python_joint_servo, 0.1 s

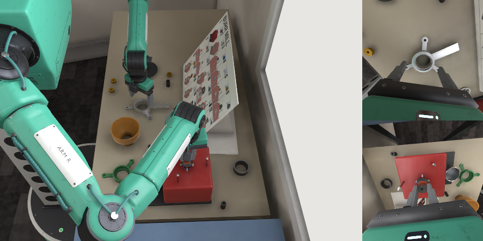R joints 57 48 -80 110 -116 84 146, 499 -219 930, 0 0 -100, -99 -11 1, 24. L joints 52 40 -107 118 -138 71 -34, 326 145 804, -1 -1 -100, 81 -58 0, 86. Torso joints 781. Base. Camera 457 -802 1887, 2 61 -79, 100 -3 0
right.servo_j([0.987, 0.834, -1.399, 1.921, -2.027, 1.459, 2.545])
right.gripper.move(0.024)
left.servo_j([0.909, 0.701, -1.874, 2.063, -2.406, 1.239, -0.601])
left.gripper.move(0.086)
torso.move(0.781)
base.move(0.000, 0.000, 0.000)

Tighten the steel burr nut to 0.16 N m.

right.servo_j([0.986, 0.835, -1.397, 1.923, -2.034, 1.457, 2.555])
right.gripper.move(0.008)
left.servo_j([0.909, 0.700, -1.874, 2.062, -2.406, 1.238, -0.602])
